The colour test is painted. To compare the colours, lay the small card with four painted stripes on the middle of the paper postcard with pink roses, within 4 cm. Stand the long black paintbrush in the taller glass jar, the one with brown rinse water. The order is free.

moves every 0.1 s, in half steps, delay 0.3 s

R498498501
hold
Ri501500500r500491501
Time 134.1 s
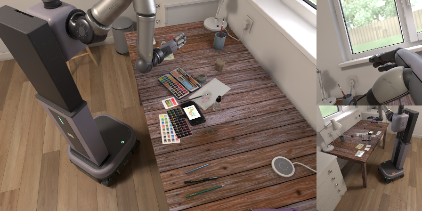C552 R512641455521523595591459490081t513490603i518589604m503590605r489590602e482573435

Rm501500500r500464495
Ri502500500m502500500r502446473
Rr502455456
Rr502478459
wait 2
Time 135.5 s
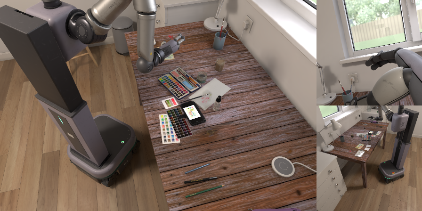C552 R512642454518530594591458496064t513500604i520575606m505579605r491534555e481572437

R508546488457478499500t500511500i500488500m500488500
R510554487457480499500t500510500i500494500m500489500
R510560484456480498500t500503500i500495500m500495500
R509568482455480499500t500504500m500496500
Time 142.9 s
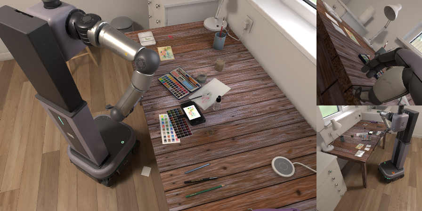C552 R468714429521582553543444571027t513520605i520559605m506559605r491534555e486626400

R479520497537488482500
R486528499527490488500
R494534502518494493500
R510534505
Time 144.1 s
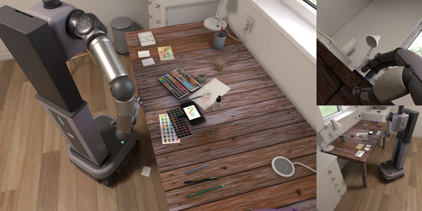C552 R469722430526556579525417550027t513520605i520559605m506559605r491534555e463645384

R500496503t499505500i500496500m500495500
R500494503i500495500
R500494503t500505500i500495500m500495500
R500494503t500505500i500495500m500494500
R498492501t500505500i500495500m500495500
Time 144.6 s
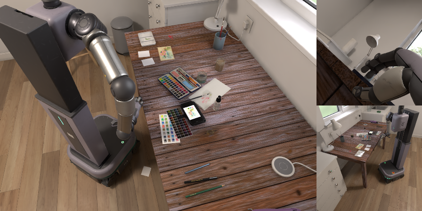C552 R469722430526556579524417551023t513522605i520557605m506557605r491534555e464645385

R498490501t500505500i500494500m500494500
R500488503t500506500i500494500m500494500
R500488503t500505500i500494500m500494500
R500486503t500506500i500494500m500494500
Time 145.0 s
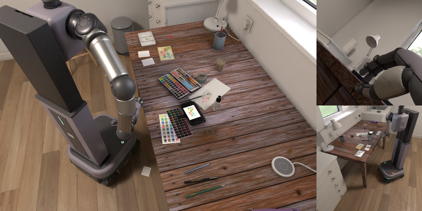C552 R469721430526556579524417551011t513528605i520551606m506550606r491534555e464644385

R498484501m500498500
R500480503t500506498i499496498m499497498r500500499
R500476503t500506498i499496498m499497498r500500498
R501472502i499497499
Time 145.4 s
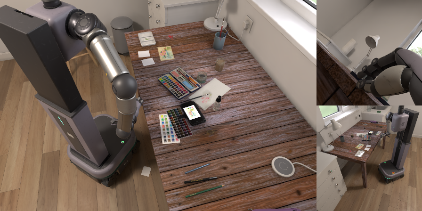C552 R469719430526556579524417551000t513533605i521545606m506544606r491534555e466642385

R500466503r500500498
R498460501r500500498
R498456501m500497499
R500454503
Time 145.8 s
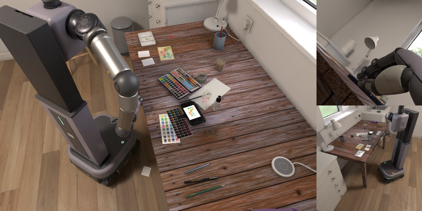C552 R469715430526556579524417551000t512536604i520542605m505543605r491534553e468639385

R500456503r500501499
R500468503
hold
hold
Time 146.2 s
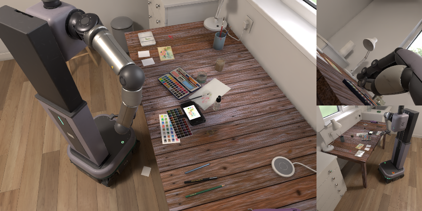C552 R469709430526556579524417551000t512536604i520542605m505542605r491534552e473634387

hold
hold
R498498501497494505500i499498499m500498499
R497498500491488511500t500496500i501506501m501506501r500499501
R496500498486480517500t500480501i502521502m501521502r500499503
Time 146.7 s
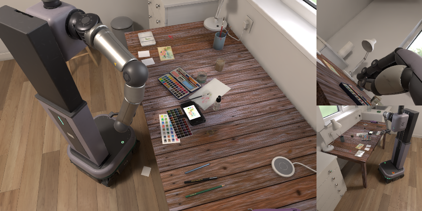C552 R469706430526556579524417551000t512536604i520542605m505542605r491535551e476631389

R496502495480474522500t500469501i501529501m501530501r500499504
R495504494478470527500t500472500m499523500
R494506492475468529500i498517498m499516498
R492508491473468530500
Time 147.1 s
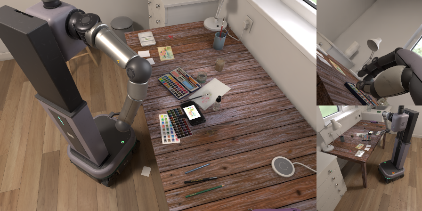C552 R468706429517561577525421556015t512526605i521553607m506554607r491534553e479630392

R491510489473468530500
R488510486473468530500m500502500
R487514485473468530500
R487516482473470530500
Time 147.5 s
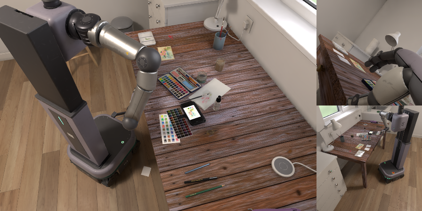C552 R467707428497571571526432569057t512504605i520574606m505574605r491534555e488626401

R486518480472470532500
R483520477472472532500
R481522474469472531500
R478526471469474531500
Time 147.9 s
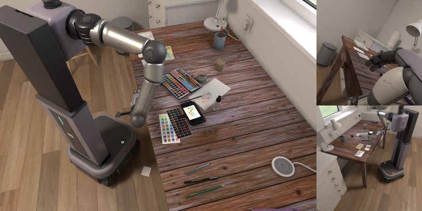C552 R464710424470578555522450583060t512503605i520576605m505576605r491534555e493625410

R476528465468474530500
R472532461466476531500
R467536452465476530500
R460542440462480527500e490520482
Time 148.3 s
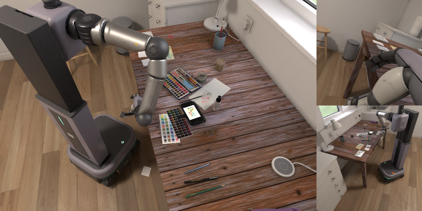C552 R461713420452579538517465592060t512503605i520576605m505576605r491534555e495625415

R451546429460482524500e479518460
R443546417461488512500e463504429
R441542408460494499500e438482390
R443536407466500482500e434474394
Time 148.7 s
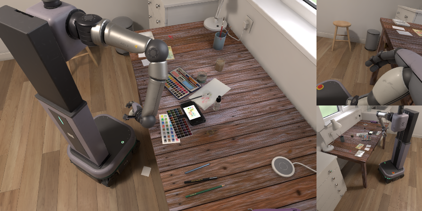C552 R455719412435574517509486599060t512503605i520576605m505576605r491534555e494627414

R446530415473506468500e439476413
R452522431482508457500e449482436
R458514444488508452500e451482445
R465508456494506450500
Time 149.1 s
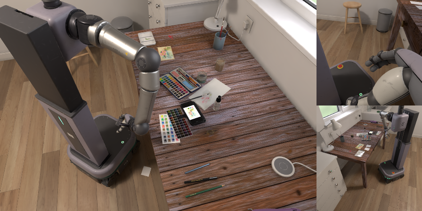C552 R445726395434575497505508600060t512503605i520576605m505576605r491534555e487626400

R470506465499506449500
R474504472501504449500
R478504480501504449500
R483504486504502449500
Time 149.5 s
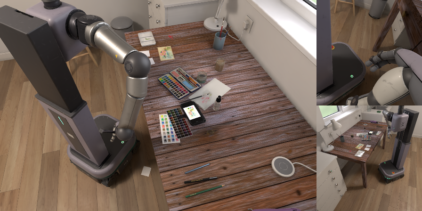C552 R440730386455589495512512599060t512503605i520576605m505576605r491534555e479623390

R485504489504500452500
R488504492505500459500
R492502496504500468500
R494502500503500479500
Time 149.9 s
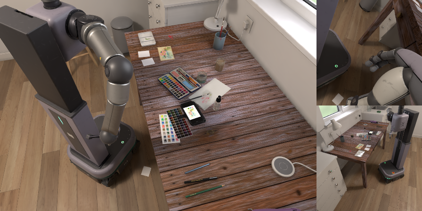C552 R437731382482598498517506598060t512503605i520576605m505576605r491534555e465619380

hold
R498500501500500494500
hold
hold
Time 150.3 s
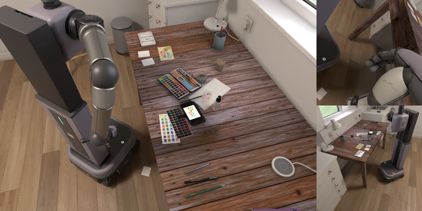C552 R436732381498600500517500598060t512503605i520576605m505576605r491534555e454618375

hold
hold
Rt500498500i499503500m500493499
Rt500493500i496508500m499475488
Rt500489499i494511499m499465473
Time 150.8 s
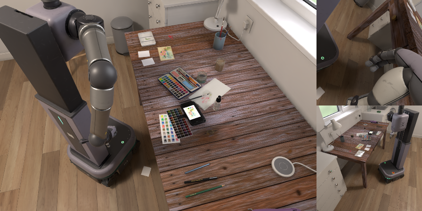C552 R436732381500600500517500599060t512503605i520576605m505576605r491534555e452618374

Rt500489498i494510498m500470463
Rm501484469
hold
Rm501499493
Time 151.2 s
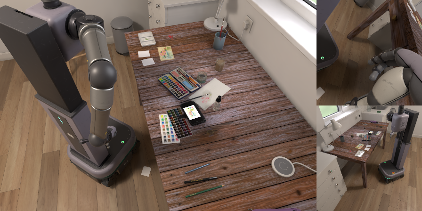C552 R436732381500600500517500598058t512495604i515585605m504546588r491534555e452618374

hold
Rt500499500m500500499
hold
R500502503
R500508503e493508498
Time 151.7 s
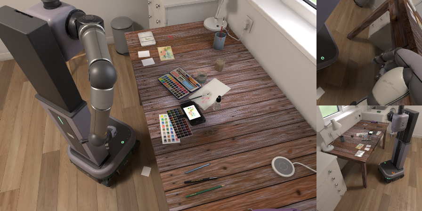C552 R436732381500600500517500598060t512490603i513589604m505537563r491534555e452618374

R500516503e493516498
R500524500e496526498
R500532500e500534500
R501542502e500542500
R500550503e500552500
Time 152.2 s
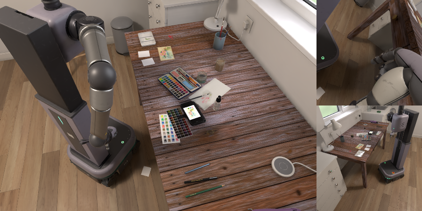C552 R436733381500600500517500598061t512489603i513589604m505536563r491534555e452619374

R500558503e499558498
R498558501e499558498
R500556503e499558498
R498552501e500554500
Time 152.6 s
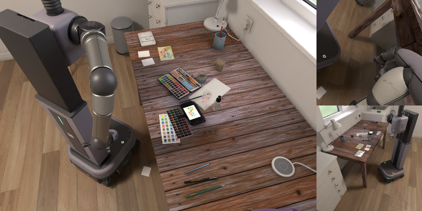C552 R436740381500600500517500598061t512489603i513589604m505536563r491534555e452626374

R498550501e500552500
R498548501e500550500
R500546503e500548500
R501546502e500546500
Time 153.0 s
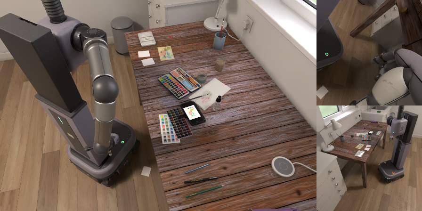C552 R436749381500600500517500598061t512489603i513589604m505536563r491534555e451635374

R501546502e500548500
R501546502e500548500
R498544501e503548500
R498544501e503548500
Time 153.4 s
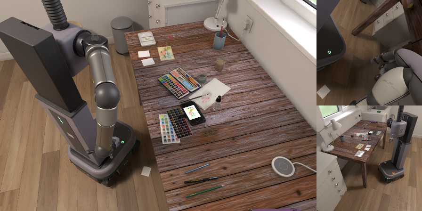C552 R436756381500600500517500598061t512489603i513589604m505536563r491534555e451643374

R498546501e500548500
R500546503e500548500
R500544503e500546500
R500542503e500544500
